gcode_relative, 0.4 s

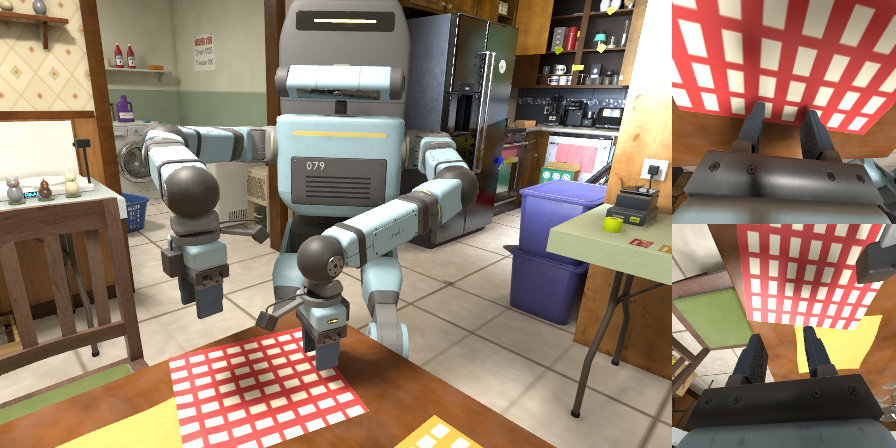R 806 -180 881, -1 0 -100, 70 71 -1, 46. L 759 3 767, 0 0 -100, -87 -49 0, 45. Camera 1374 54 1192, -95 -4 -30, -5 100 2

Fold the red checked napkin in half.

T1 G91 G1 X29.7 Y19.6 Z-73.5 A0.0 B-0.4 C-10.8 S45.9
T2 G91 G1 X0.0 Y-0.1 Z0.0
